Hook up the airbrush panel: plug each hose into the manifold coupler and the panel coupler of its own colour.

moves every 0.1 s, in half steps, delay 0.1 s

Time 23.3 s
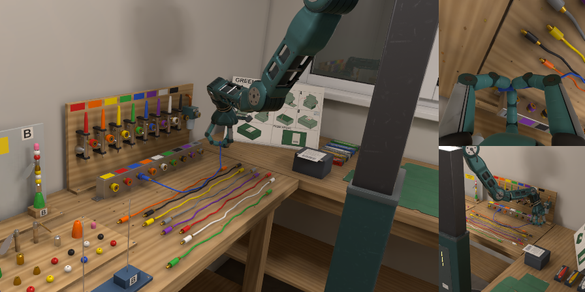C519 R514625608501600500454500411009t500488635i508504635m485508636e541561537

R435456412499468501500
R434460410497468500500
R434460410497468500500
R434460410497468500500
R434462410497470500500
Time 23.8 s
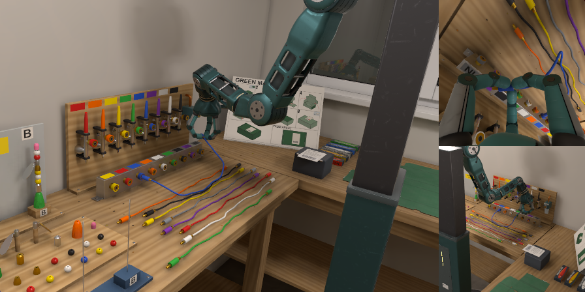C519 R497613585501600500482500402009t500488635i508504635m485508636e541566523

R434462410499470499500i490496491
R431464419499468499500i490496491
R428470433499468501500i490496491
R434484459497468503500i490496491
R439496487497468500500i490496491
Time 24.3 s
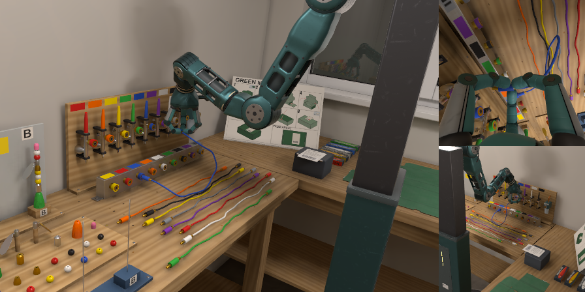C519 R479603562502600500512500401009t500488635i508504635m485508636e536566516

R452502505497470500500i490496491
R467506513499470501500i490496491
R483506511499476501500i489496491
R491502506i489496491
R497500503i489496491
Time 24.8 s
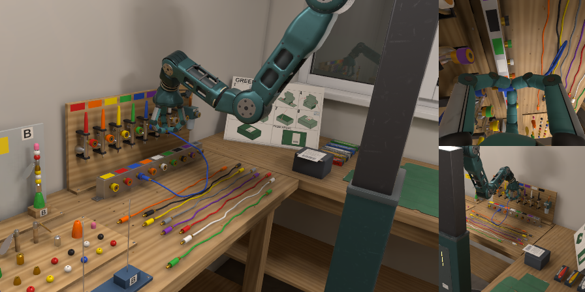C519 R468604562502600499539498408009t500488635i508504635m485508636e530563518

Ri489496491
Ri489496491m514493491
Ri489496491m514493491
Ri489497491m514493491
R499500501501498501500i489497491m514493491
R493500504i489497491m514493491
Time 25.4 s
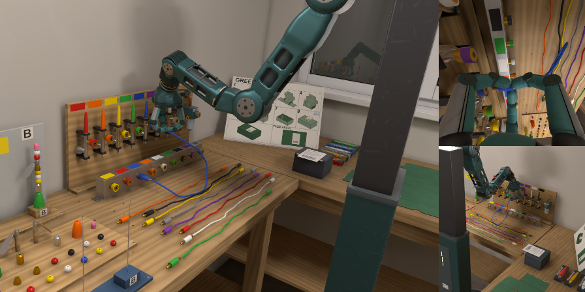C519 R467604562502600499539498408009t500488635i508504635m485508636e530563518

R489500506501498501500i489497491m514493491
R486500508i489497491m514493491
R484500510i489497491m514493491
R483498511i489497491m514493491
R484498510i489497491m514493491
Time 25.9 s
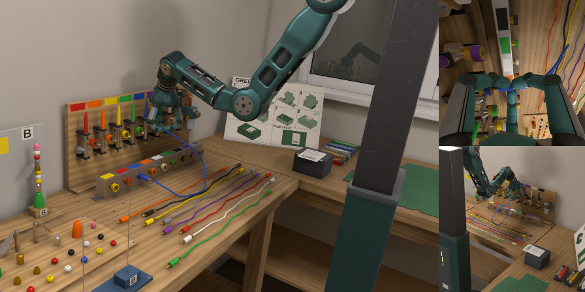C519 R464604564501600500541499409009t500488635i508504635m485508636e528562519

Ri489497491m514493491
Ri489497491m514493491
Ri489497491m515493491
Ri489497491m515493491
Ri489497491m515493491
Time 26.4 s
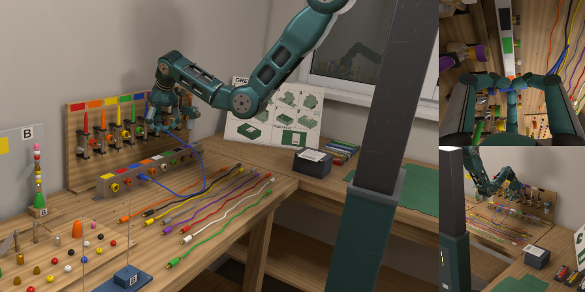C519 R464604565501600499541499409008t500489635i507504635m485509636e527561520

R490498507501502501500t500509493i483494485m521489484
R483496511t500515487i477490475m527485474
R477494514t500516487i476490474m528485473
R473494515500502503500i476490474m528485473
R467492518t500515485i478487475m527484475
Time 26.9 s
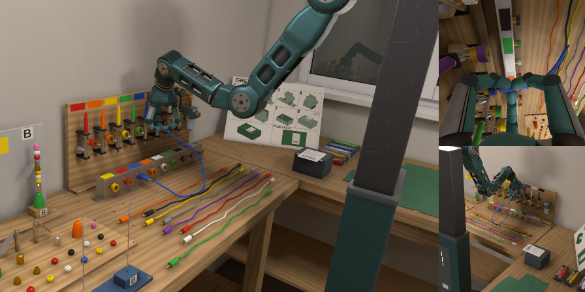C519 R463604565502600500540499408007t500490635i507504635m485509635e526561521

R462490521501502504500
R460490522
hold
hold
hold
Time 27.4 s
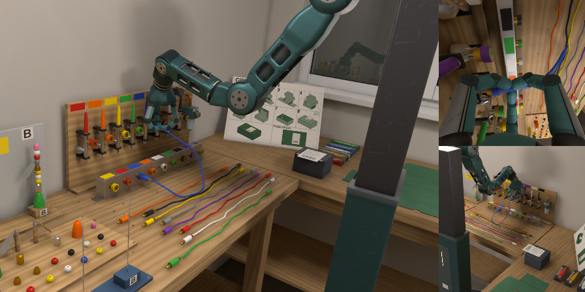C519 R462604566503600499539498408007t500491635i507504635m485509635e524559522

R477494511501500504500
R489496506
R494498503
R499498499501498501500
R503498497
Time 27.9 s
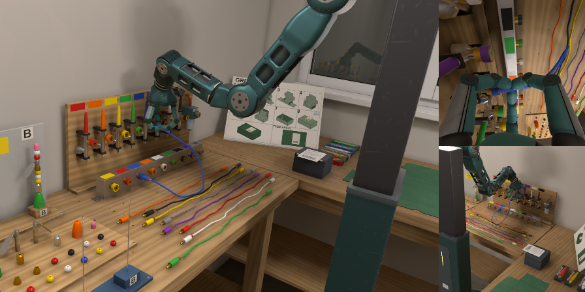C519 R462604566501600499540499408007t500491635i507504635m485509635e526561521

R503498497
hold
R501498496
hold
hold
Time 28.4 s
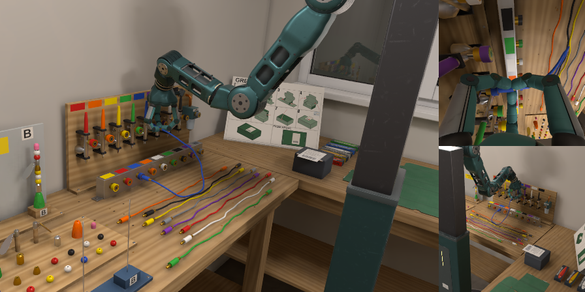C519 R463604566501600500541499409006t500491634i506504634m485509635e526561520

Rt500508493i488493489m516491489
Rt500500501i499500500m501499500
R501498496t500499500i501500500m500500501
Rt500498500i502501500m500500501
Rt500498499i502501499m499500500
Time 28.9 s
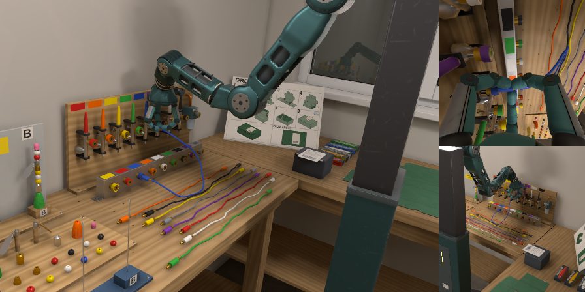C519 R463603566501600500540499409009t500489635i507504635m483510636e526561520

Rt500497499i502501499m499501499
Rt500490500i511506500m493504499
Rt500486501i515508501m490506499
Rm494504501
Rt500496501i505503501m499501501
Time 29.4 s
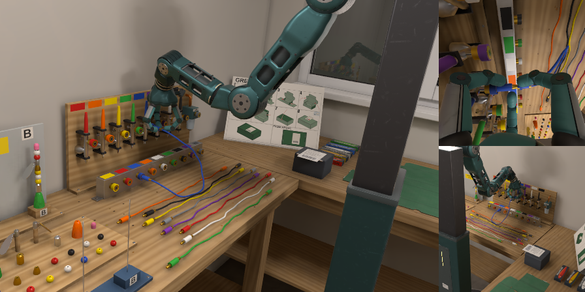C519 R463604565501600500541499409032t500477635i518511635m476514635e527561520

Rt500501501i500500501m503498501
Rm504498500
R501496501m503498500
R501494501
R507488496
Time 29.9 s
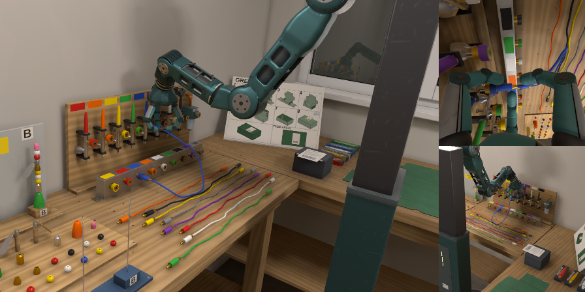C519 R463603565501600500541499409032t500476637i521512636m478512636e527561520

R518480487
R533476479499498501500
R548476469499494501500
R553480451499490501500
R543492430499488501500
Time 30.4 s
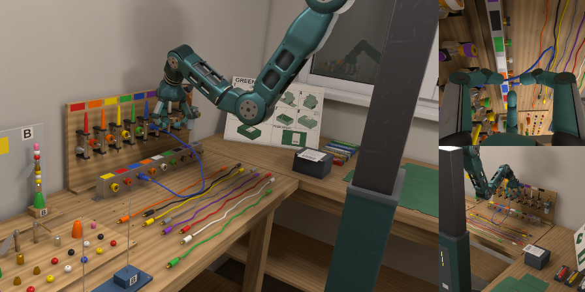C519 R471598560500600500543500410031t500476637i520512636m479512636e532564517

R519512408497488500500
R489534392497488500500
R468550385499488501500
R464556384499488501500
R464558384497488503500
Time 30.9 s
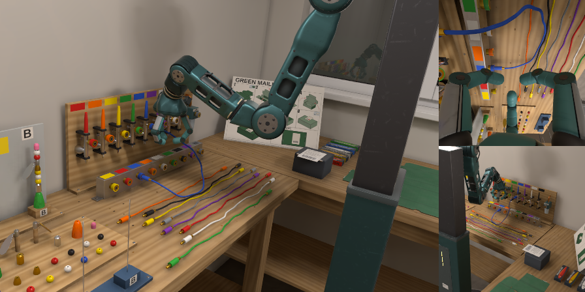C519 R471605533498600499553500415031t500476637i520512636m479512636e541569507

R465556385497488503500
R467556387497488503500
R465556385497490503500
R467552389497490503500
R469546401497488503500
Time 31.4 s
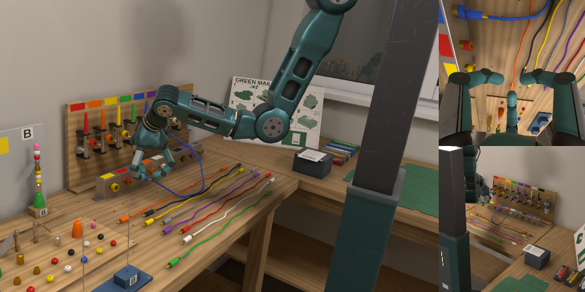C519 R462620502497600497562500422031t500476637i520512636m479512636e540569498

R475540415497488503500
R479534431497488503500
R483526446499488504500
R489518460499488504500
R493512476499492501500
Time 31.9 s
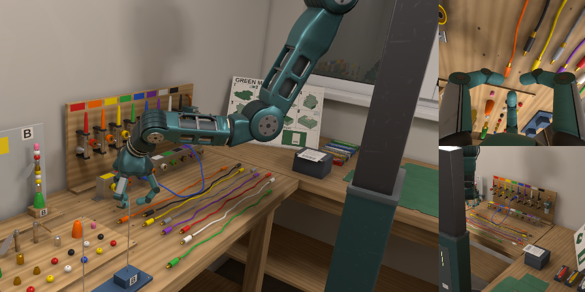C519 R456630482495600495571500429031t500476637i520512636m479512636e534567491

R496508490
R499504499
hold
R501500501
hold
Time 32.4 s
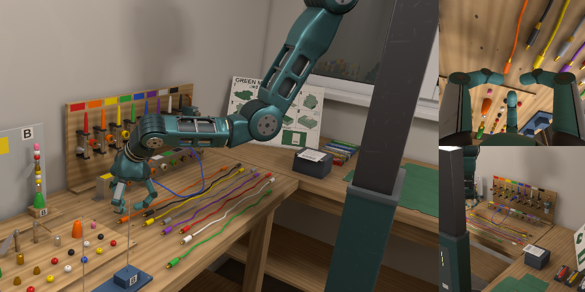C519 R455631479495600495572500431031t500476637i520512636m479512636e533566490

hold
R501514510500504500500
R504528518500508500500
R506536517500510500500
R503536511499510501500
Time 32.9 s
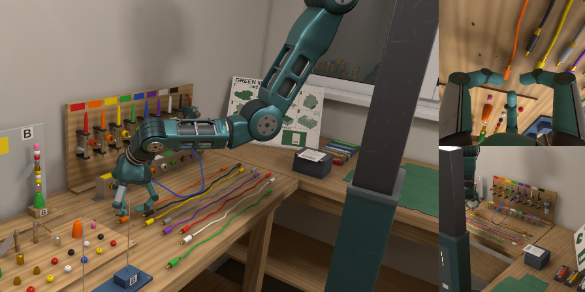C519 R456635482495600495570500428031t500476637i520512636m479512636e533566491

R503532506
R501524501
R500514500
R499506499
R500502500
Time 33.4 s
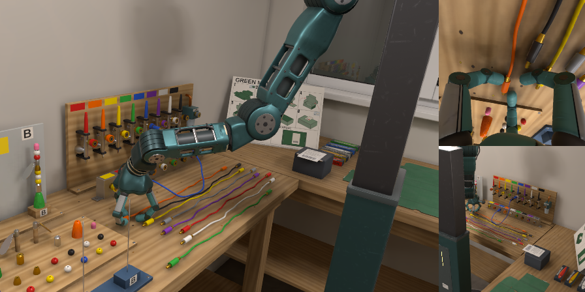C519 R456642483494600494567500426031t500476637i520512636m479512636e532566491

hold
hold
Rt500503500i497498500m503498500
Rt500504500i496498500m504498500
R501500499t500504500i496498500m504497500
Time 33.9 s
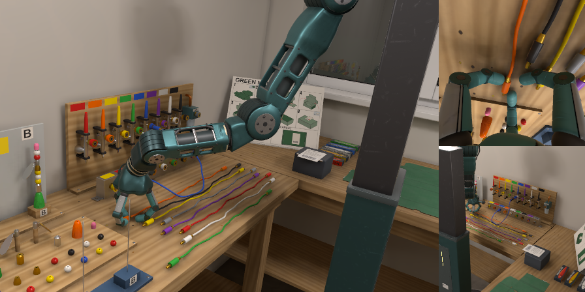C519 R456642483494600494567500426028t500478637i519511636m480511637e532566491

Rt500504500i496498500m504497500
Rt500504500i496498500m504497500
Rt500498500i496498500m505497500
Ri496498500m505497500
Ri496498500m505497499
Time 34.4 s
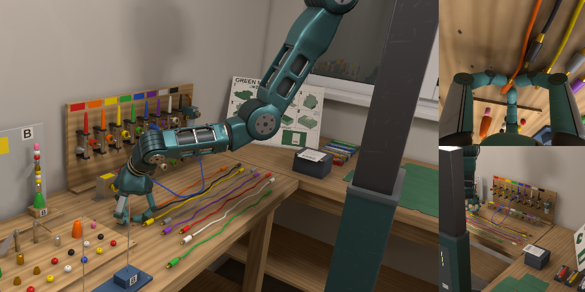C519 R456642483494600494567500426018t500480637i513508636m486508637e532566491

Ri496498500m505497499
Ri496498500m505497500
Ri496498500
Ri496497500m504497500
Ri496497500m504497499
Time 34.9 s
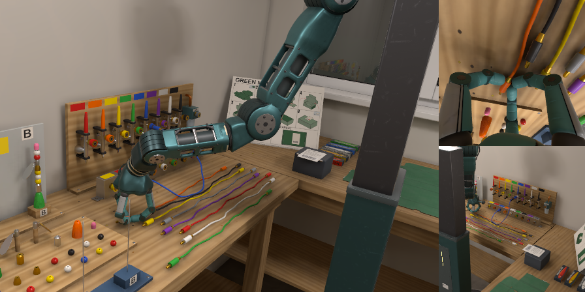C519 R456642483494600494567500426010t500478637i508505637m492505637e532566491

Rt500505498i497498498m504498497
Rt500509495i493496493m508495492
Rt500512493i489494489m512493488
Rm513493488
Rt500511495i488493490m514492489
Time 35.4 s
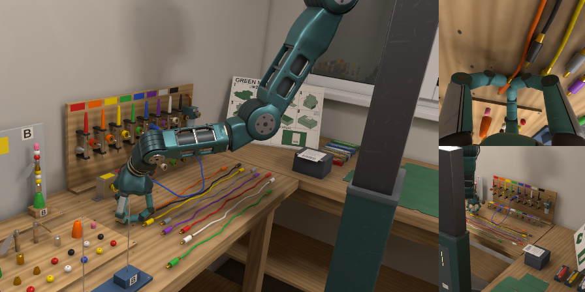C519 R456642483494600495567500426006t500481636i506503636m493504637e532566491

hold
hold
Rm514492488
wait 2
R500502500
hold
R500506500
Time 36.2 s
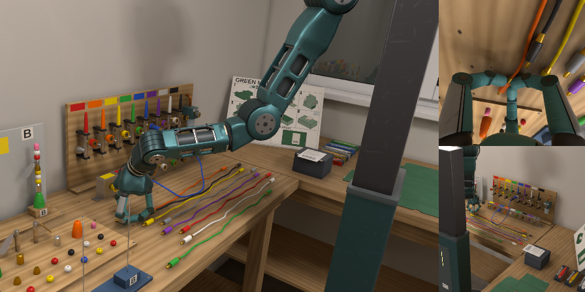C519 R456642483494600494567500426006t500481636i506503636m493504637e532566491

R500504500
R501494501
R501484501
R500472500
R503462503500506500500
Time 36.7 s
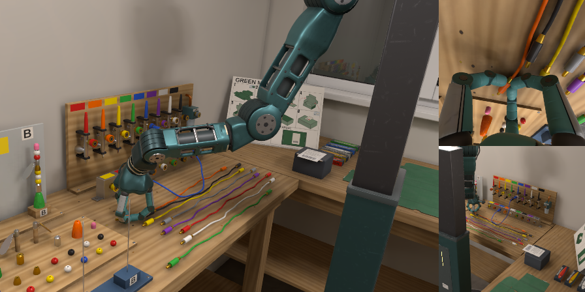C519 R456641483494600495567500426006t500481636i505503636m493504637e533566491

R508450514497520500500
R515450533494532500500
R528468560494538500500
R538486581493540499500
R543494589493540499500
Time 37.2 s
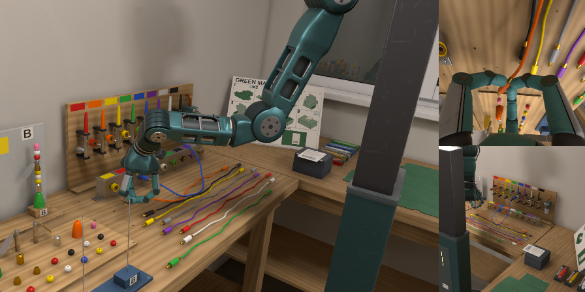C519 R460630490492599493550498414006t500481636i505503636m493504637e537568494

R545494591494540497500
R545496591494538497500
R543496589493538499500
R540496589493540499500
R536500591494540497500
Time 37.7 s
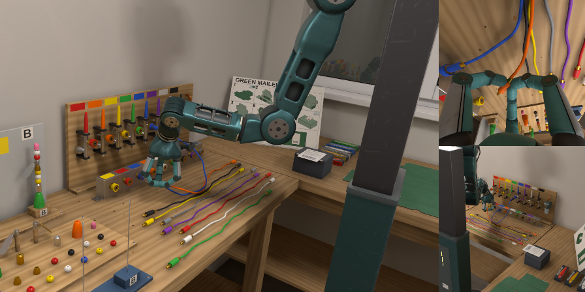C519 R471628514490599489516490402006t500481636i505503636m493504637e546571501

R522508591494538497500
R507516583494538497500
R487522564493538496500m515493487
R476524541493538496500
R474520522493538496500
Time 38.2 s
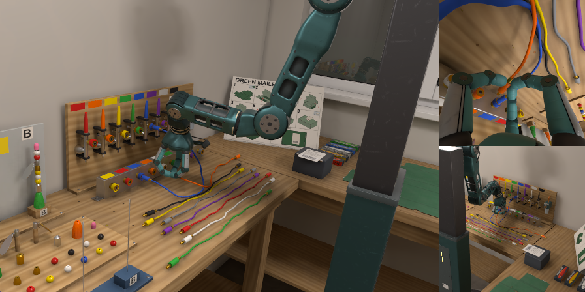C519 R476631536488598486479483404006t500481636i505503636m493504637e542569508

R482514513494534497500
R490506507497520500500
R497502503
R500500500500500500500m515493487
Rm515493487
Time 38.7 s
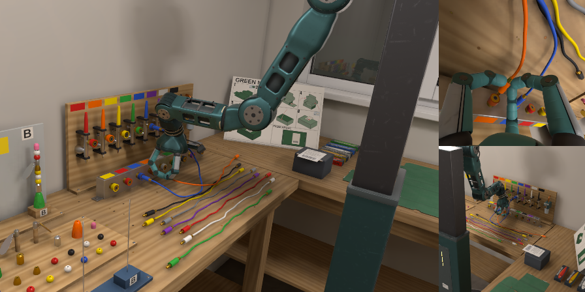C519 R471635540486598484457480412006t500481636i505503636m493504637e534566512

Rm515493487
Rm515493487
Rm515493487
R493500501499502499500m515493487
R487498504497502497500m515493487
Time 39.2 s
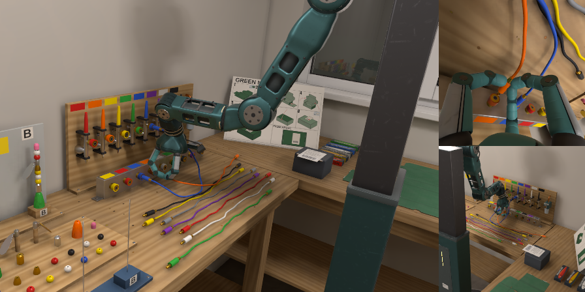C519 R471635540486598484457480412006t500481636i505503636m493504637e533566512

R483498508497502497500m515493487
R484500510m515493487
R483500511m515493487
R483498511m515493487
Rt500510495m515493487
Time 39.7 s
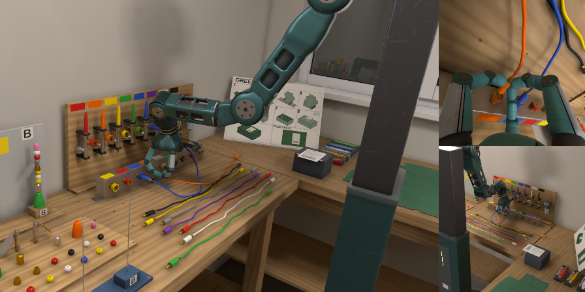C519 R468635541488598482456479413005t500481636i506503636m493504637e528563514

Rm515493487
Rm515493487
R489498508m515493487
R490498507m515493487
Rm515494487
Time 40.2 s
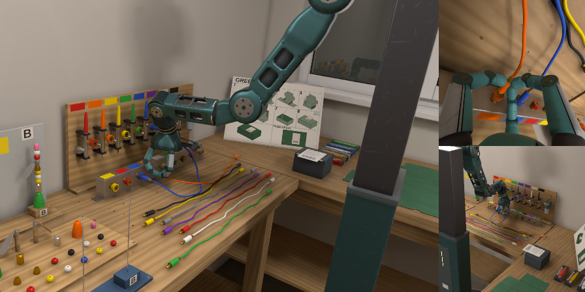C519 R467635542488598482456479413005t500481636i506503636m493504637e527563515

R487496507501498501500t500516490i482489481m522489478
R482494513t500521485i477487472m527486469
R476494515t500521484i476486471m527486468
R470492518m527486468
R466490522501498504500m526485470
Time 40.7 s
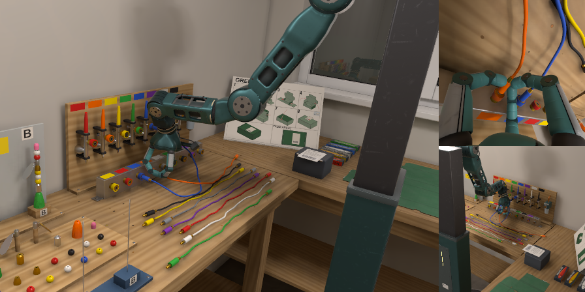C519 R467635542489598482456479413005t500482636i506503636m494504637e525562515

R462490524
R460490525
R469492520
hold
hold
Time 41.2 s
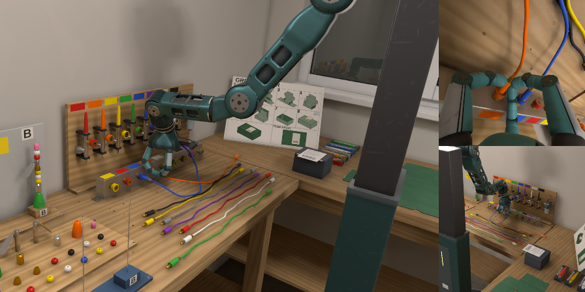C519 R466634543490598482456479412005t500482636i506503637m494503637e523560516

R479494513504500504500
R487496507504502504500
R493498504
R499500501
R501500499
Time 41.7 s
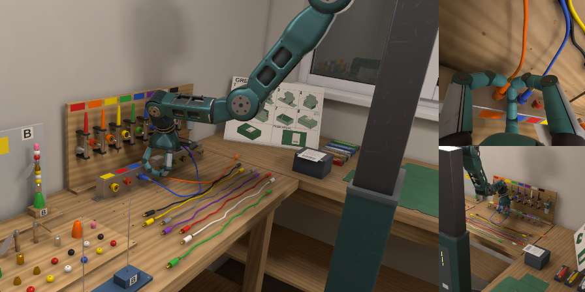C519 R466634543488598483456480413005t500482636i506503637m494503637e525562515

R503500497
Rt500520485i477487473m524486472
Rt500517488i481489478m521488477
R503500497t500518487i480488477m522487476
Rt500519486i478487474m524486473
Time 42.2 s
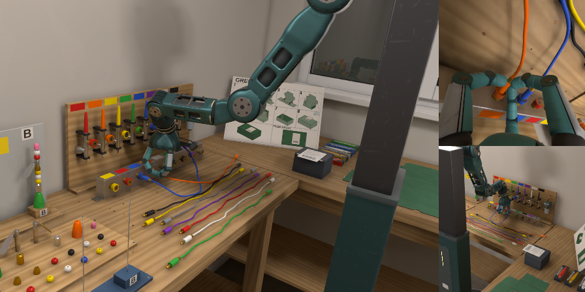C519 R466634543488598483456480413005t500482636i505503637m494504637e526562515

Rt500516489i481489480m520488479
Rt500506497i493496494m508495494
R503500497t500499500i501500500m500500501
R501500499m499500500
R501500499t500498500i502501500m499501500
R501498499t500498499i502501499m498501499
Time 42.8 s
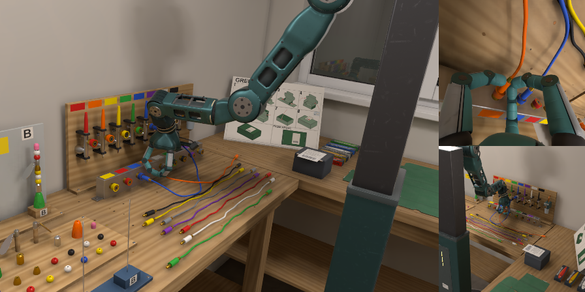C519 R466634543488598484456480412008t500480636i507504637m493504639e526562515

R503494497t500495500i506503500m494503499
R507482496t500490500i513507500m485509498
R513470493t500493500i512507500m488507499
R520464489t500499500m493504500
R524466485t500504500
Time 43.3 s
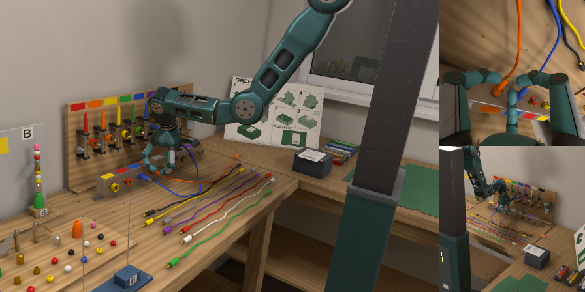C519 R468630542488598484456480413031t500471636i517510637m481511636e529564514

R528476480t500505500
R535484479
R543474483500494500500t500502500
R545454492503488500500
R540428514506486500500
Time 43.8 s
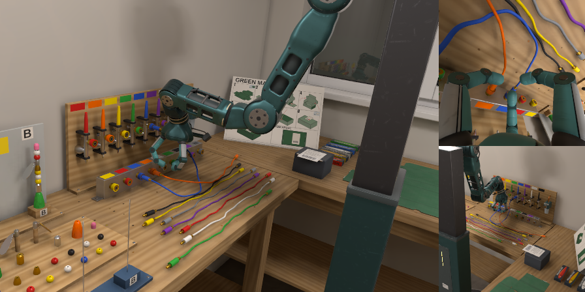C519 R476623537488598484457480412031t500476636i521512637m479512637e538568510

R534408537506484497500
R534402557506482497500
R541412572504484499500
R552452587503496497500
R562494599504508496500
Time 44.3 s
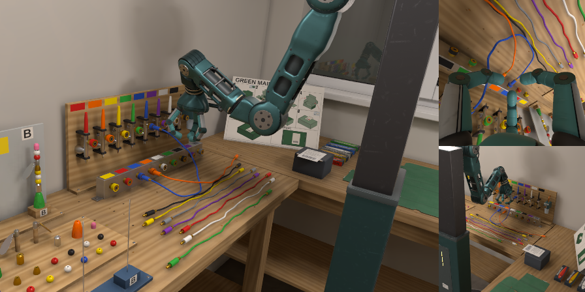C519 R487600548490599487471485406031t500476636i521512637m479512637e541569512

R564522605504516493500
R564534605504518493500
R563540604504518496500
R562542605504516496500
R562542605504516496500
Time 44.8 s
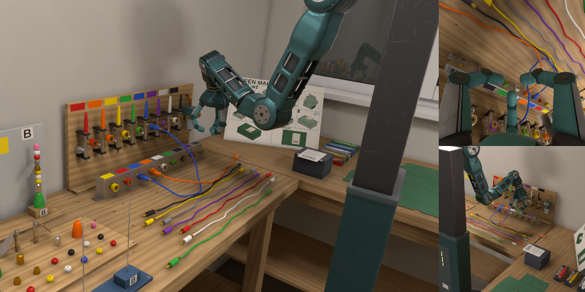C519 R504605575493599490459488410031t500476636i521512637m479512637e544568521

R563544604506518494500
R563544604506518494500
R562544602507518496500
R556546594506518497500
R546550581506518497500
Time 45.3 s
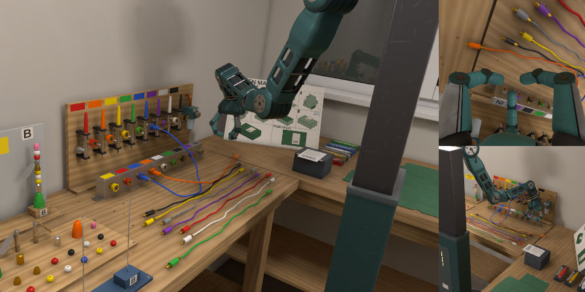C519 R521616603496600494445493417031t500476636i521512637m479512637e546563535

R535550564507518496500
R525550545507518496500
R515542530507516496500
R510532518506516497500
R504520507503510497500
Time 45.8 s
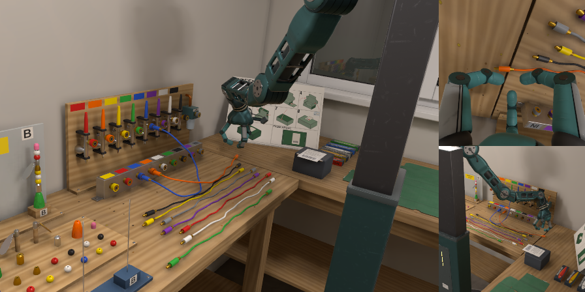C519 R530628618499600498433497426031t500476636i521512637m479512637e544555548

R501510501501504499500
hold
hold
hold
R504514499500498500500
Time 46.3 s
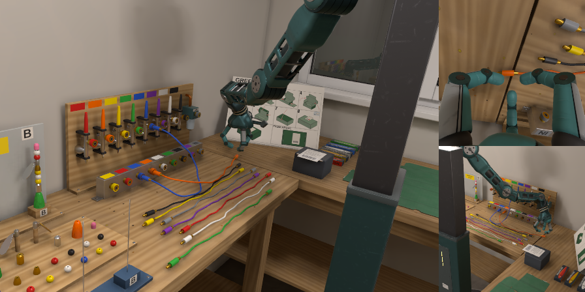C519 R531632620500600500429500430031t500476636i521512637m479512637e543553550

R509530497500494500500
R509536497500494500500
R504534499500494500500
R503528500
R500522500
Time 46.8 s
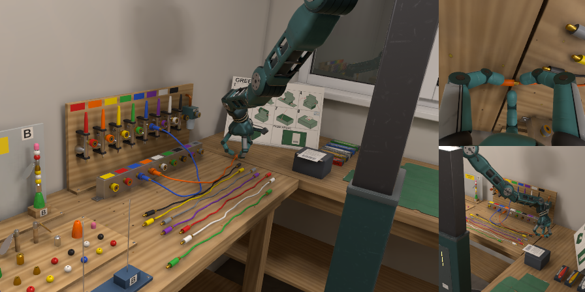C519 R533640620500600499432499427031t500476636i521512637m479512637e543552552

R500514500
hold
R500502500
hold
hold
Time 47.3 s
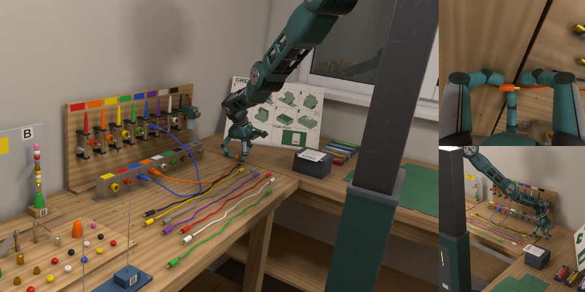C519 R533642620500600500432500427031t500476636i521512637m479512637e542549556

Rt500502500i497498499m503498499
Rt500504500i495497499m505497499
Rt500504500i495497500m505497500
Rt500504500i496498500m504498500
Rt500503500i496498500m504498500
Rt500503500i496498500m505497500
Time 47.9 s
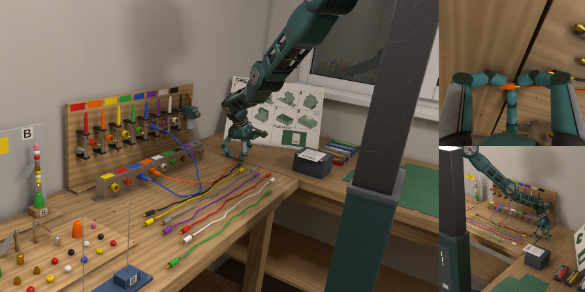C519 R533642620500600500432500427021t500481636i516509636m484509637e542549556

Rt500504500i496498500m500500499
Rt500499500i496498500m499501500
Rt500501498i498499498m504498497
Rt500504497i494497495m510494494
Rt500505497
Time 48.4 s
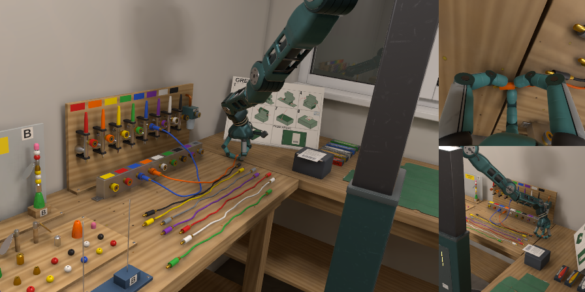C519 R533642620500600500432500427015t500483636i511506636m485509637e542549556

Rt500505497i493496495m509495494
R500502500t500505497m510494494
R500504500i493496495
R500504500i493496494m511494493
R500496500t500506496i492495494m512493493
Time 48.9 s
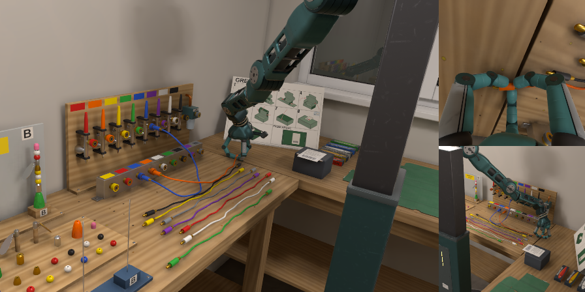C519 R533642620500600500432500427012t500485635i510506635m486508636e542548557

R500484500t500507496i491495493m513493492
R500472500i490494492m514492491
R500464497500498500500t500507495
R497452489500492500500t500507495i489494492m515491491
R492446472500484500500
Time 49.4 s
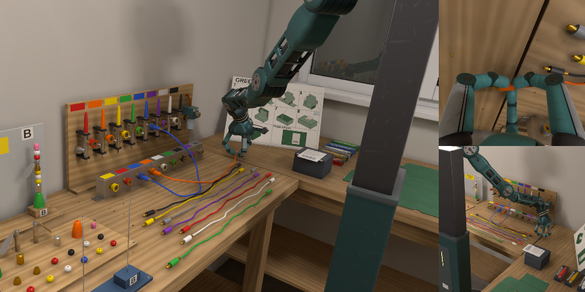C519 R533637620500600500432500427011t500486635i510506635m486508636e544553551

R483460441500480500500t500508495i489494491
R474480411500478500500m516491490
R468492388500478500500
R464496375499480499500
R463500371499480499500
